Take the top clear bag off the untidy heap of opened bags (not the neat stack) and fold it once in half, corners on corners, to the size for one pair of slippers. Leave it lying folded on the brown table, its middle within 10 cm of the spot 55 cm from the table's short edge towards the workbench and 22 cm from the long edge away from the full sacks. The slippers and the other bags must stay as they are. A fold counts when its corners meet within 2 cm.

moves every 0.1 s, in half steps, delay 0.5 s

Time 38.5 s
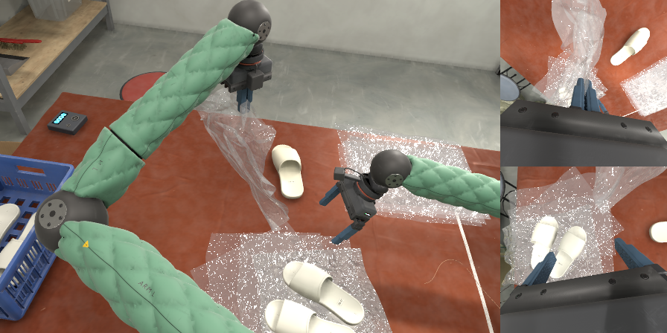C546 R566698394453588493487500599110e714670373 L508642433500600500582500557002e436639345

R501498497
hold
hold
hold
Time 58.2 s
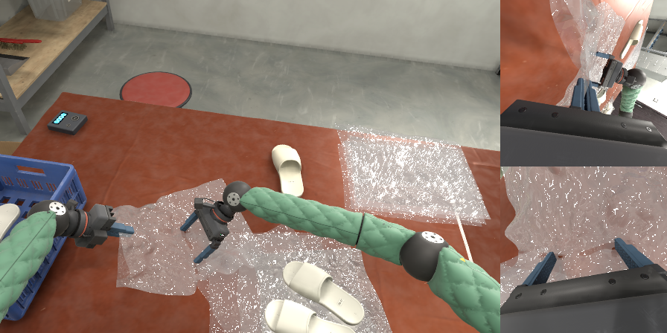C546 R474748404437572469456500590110e623694369 L438719395567567533560425529002e409643257

hold
hold
hold
hold
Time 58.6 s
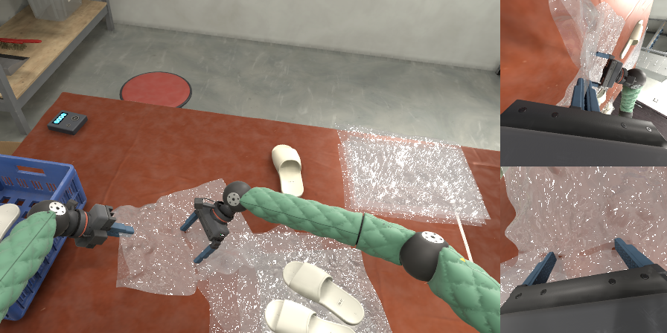C546 R474748404437572469456500590110e623694369 L438719395567567533560425529002e409643257

hold
hold
hold
hold
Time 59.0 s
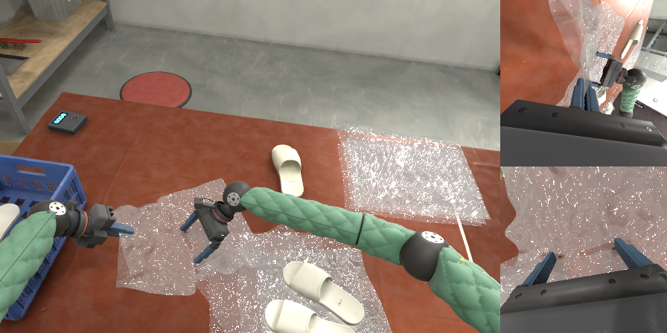C546 R474748404437572469456500590110e623694369 L438719395567567533560425529002e409643257

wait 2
L514480503494500513500
L527464509488500526500
L539456514486500530500
L544456518485500533500
L545460519485500533500
L548462520483500534500
L549468522485500533500
